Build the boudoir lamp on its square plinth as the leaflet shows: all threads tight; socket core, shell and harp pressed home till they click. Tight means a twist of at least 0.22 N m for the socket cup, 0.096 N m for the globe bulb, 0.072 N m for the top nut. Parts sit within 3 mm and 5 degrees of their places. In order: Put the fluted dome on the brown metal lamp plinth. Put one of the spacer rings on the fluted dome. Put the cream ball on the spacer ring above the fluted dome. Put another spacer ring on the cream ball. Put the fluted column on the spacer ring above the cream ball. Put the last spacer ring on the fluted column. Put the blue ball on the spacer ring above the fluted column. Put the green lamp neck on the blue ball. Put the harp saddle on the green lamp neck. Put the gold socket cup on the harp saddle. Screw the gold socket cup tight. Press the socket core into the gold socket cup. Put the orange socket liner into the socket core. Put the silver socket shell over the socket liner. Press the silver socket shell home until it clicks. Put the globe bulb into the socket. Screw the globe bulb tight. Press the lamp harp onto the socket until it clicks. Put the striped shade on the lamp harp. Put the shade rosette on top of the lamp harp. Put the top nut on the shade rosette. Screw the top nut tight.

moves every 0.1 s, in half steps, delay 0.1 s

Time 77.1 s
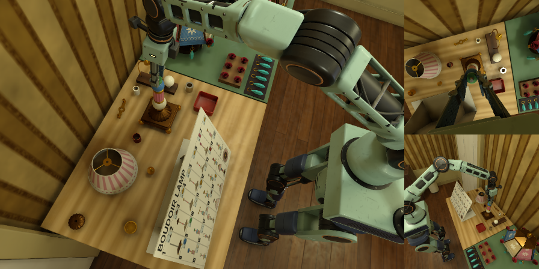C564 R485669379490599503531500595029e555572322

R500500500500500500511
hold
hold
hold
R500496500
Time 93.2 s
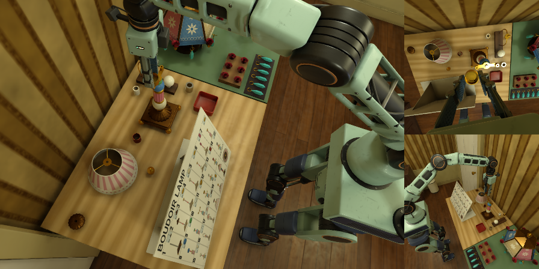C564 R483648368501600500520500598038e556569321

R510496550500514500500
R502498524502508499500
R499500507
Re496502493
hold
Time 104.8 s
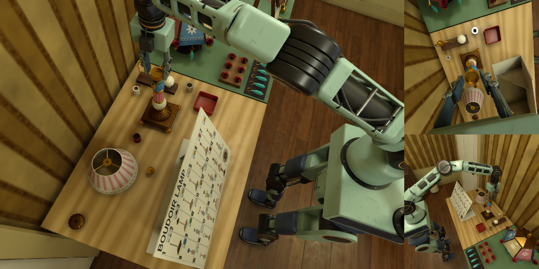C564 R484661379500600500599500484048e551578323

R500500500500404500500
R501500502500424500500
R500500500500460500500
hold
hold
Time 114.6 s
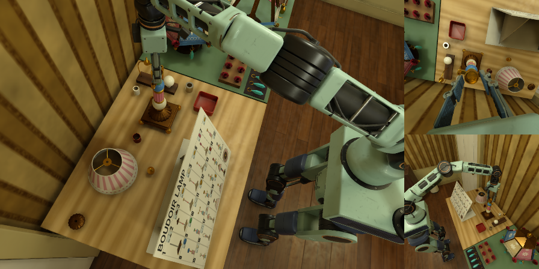C564 R484661379500600500525500403047e549582319

R500500500500406500500
R500498500500406500500
R500498500500404500500
R501500502498406501500e503496510
R501500502498406501500
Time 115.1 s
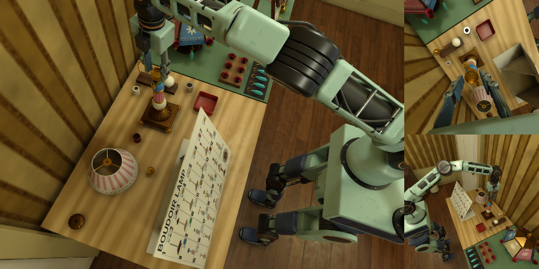C564 R484660379500600500588500452047e551579322

R500500500500404500500
R499500498500404500500
R500500500500410500500
R500500500500446500500
R500500500500482500500
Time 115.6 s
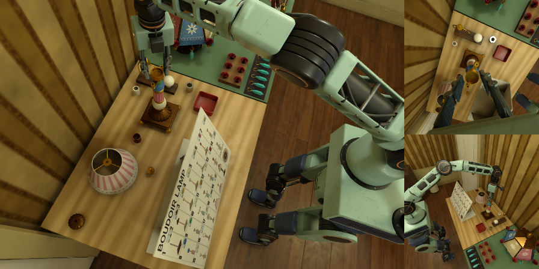C564 R484660379500600500594500535047e553577324

hold
R500500500500500500479
hold
hold
hold
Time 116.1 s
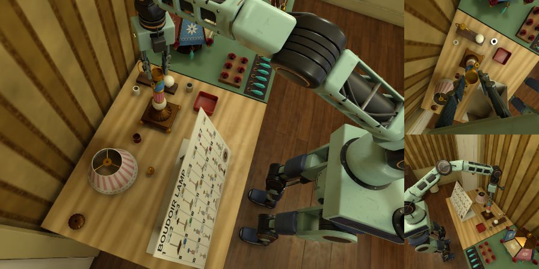C564 R485661379500600500593500538038e553577325

hold
hold
R497500499500506500500
R497500499500534500500
R497500499500564500500
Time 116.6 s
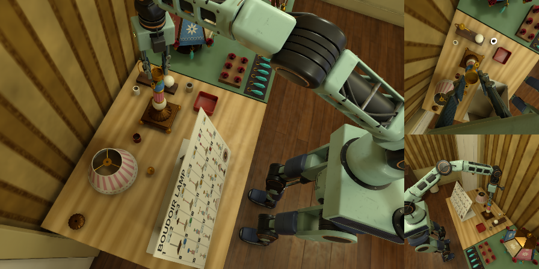C564 R485661379500600500594500534038e553577325

R497500499500580500500
R496500497500576500500
R496500497500546500500
R496500497500518500500
hold
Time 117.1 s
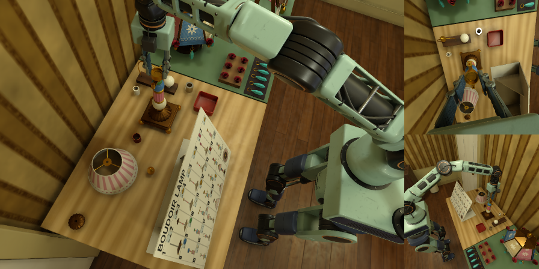C564 R485661379500600500598500478038e552578323

hold
R497500499500534500500e492508491
R496500497500568500500
R496500497502580499500
R496500497502574499500
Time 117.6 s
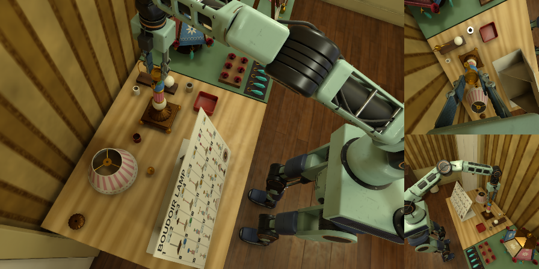C564 R485661379500600500581500442038e550580321

R496500497500548500500
hold
R496500497500504500500
hold
hold
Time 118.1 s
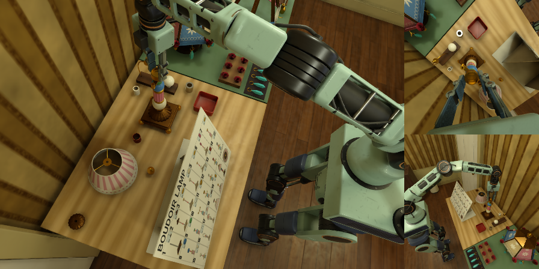C564 R485661379500600500567500426038e550580320

R497500499498534501500
R497498499500568500500
R495498498500578500500
R495498498500576500500
R497498499500550500500
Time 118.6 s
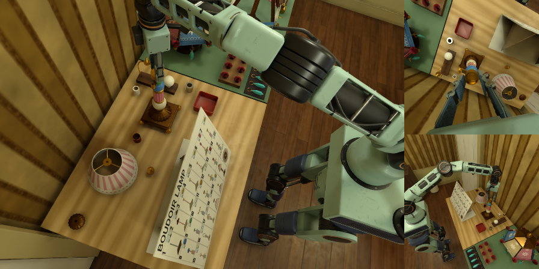C564 R485661379501600500526500403038e549581320

hold
hold
hold
R496498500499500503510
R496498500499500503509
hold
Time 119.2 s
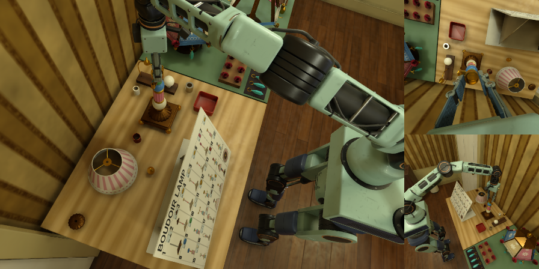C564 R485661379500600500513500401038e549582319

hold
R502502499500480500500
R502500499500440500500e499500503
R500500500500414500500
R500500500500406500500
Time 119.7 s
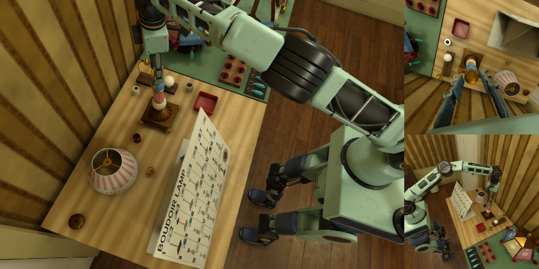C564 R485661379500600500533500406047e549581320

R500498500500404500500
R500500500500404500500
R500500500500404500500
R500500500498404501500
R500500500498406501500e504496507
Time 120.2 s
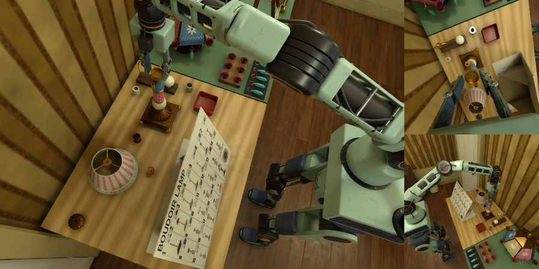C564 R484660379500600500597500477047e552578323

R501500502500404500500
R500500500500424500500
R500500500500464500500
hold
R499500498500500500500
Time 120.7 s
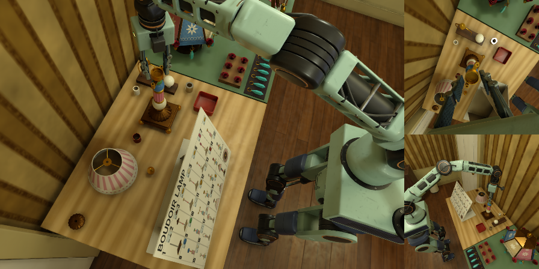C564 R485661379500600500593500537047e552577324

R500500500500500500479
hold
hold
hold
hold
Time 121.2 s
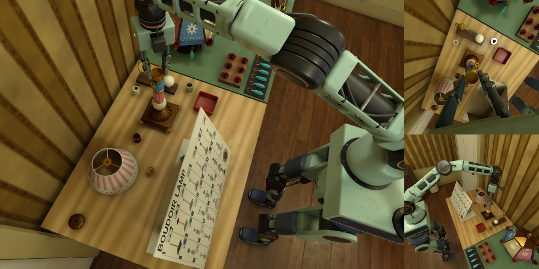C564 R485661379500600500593500537038e552577324

hold
R497500499500518500500
R497500499500552500500
R497500499500572500500
R497500499500580500500
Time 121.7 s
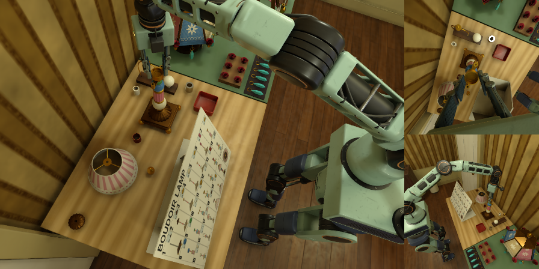C564 R485661379500600500599500514037e552578324

R497500499500564500500
R497500499500530500500
hold
hold
R496498497500534500500
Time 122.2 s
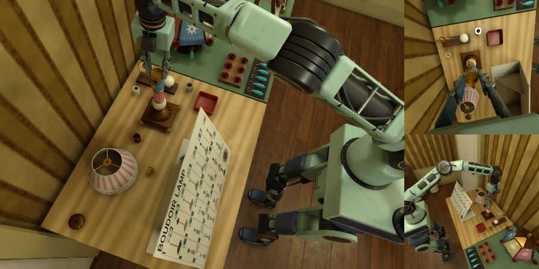C564 R485661379500600500597500478037e551578323

R496498497502568499500
R496498497502580499500
R497498499500576500500e492512491
R497498499500546500500
R497498499500518500500
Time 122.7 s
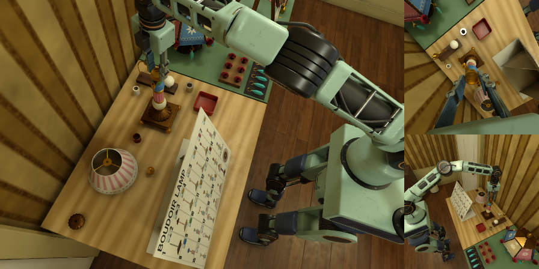C564 R485661379500600500572500431037e550580321

hold
hold
R496498497500534500500
R497498499500568500500
R497498499500580500500
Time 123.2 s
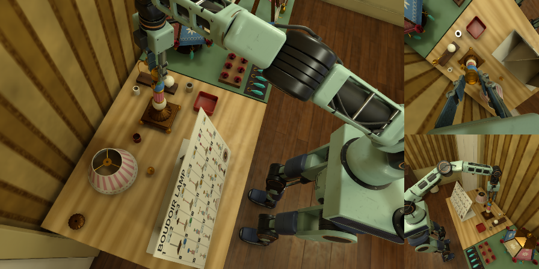C564 R485661379500600500553500415037e550581320

R497498499500574500500
R496498500500550500500
hold
hold
R497498499
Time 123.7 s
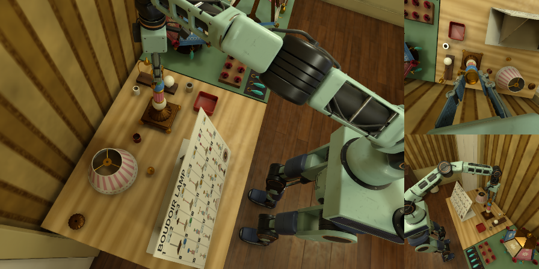C564 R485661379500600500512500401037e549582320

hold
R500500500
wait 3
R498500501500500500510
hold
hold
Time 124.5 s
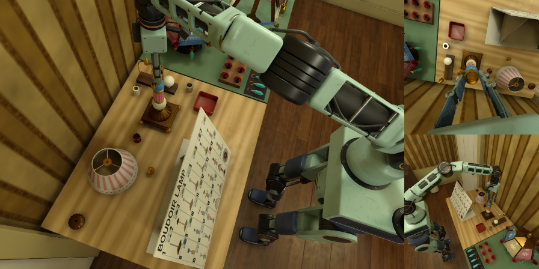C564 R485661379500600500512500401044e549582319

hold
R500500500500498500500
R499500498500468500500
R499498498500428500500
R497498499500410500500
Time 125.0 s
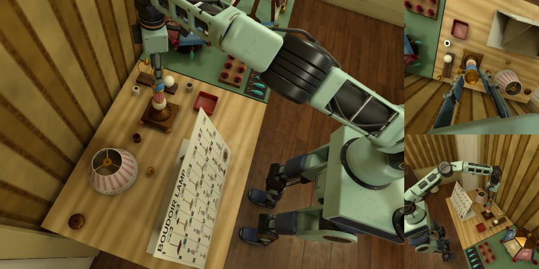C564 R485661379500600500537500407047e550581320

R498498501498404501500
R500500500498402501500
R501500502500404500500
R500500500500404500500e505494504
R499500498498404501500
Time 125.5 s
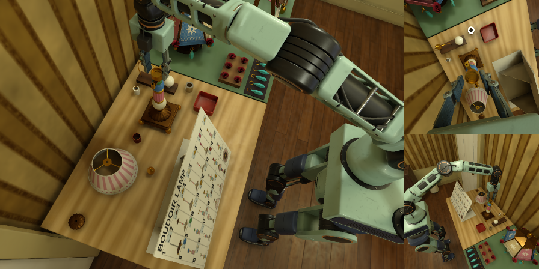C564 R484660379500600500596500473047e551579323

R502500499498402501500
R501500502500406500500
R500500500500436500500
hold
hold
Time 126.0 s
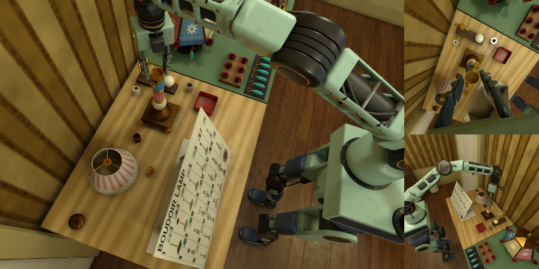C564 R484661379500600500593500537048e553577325

R500500500500500500479
hold
hold
hold
hold
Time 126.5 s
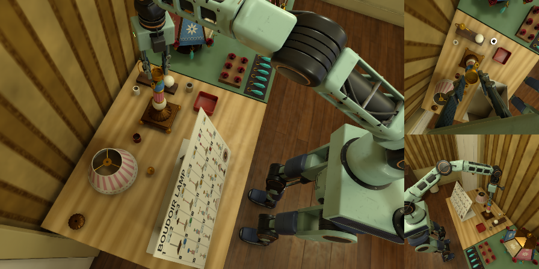C564 R485661379501600500593499537038e553577325

hold
R497500499500502500500
R497500499500528500500
R497500499500560500500
R497500499500578500500
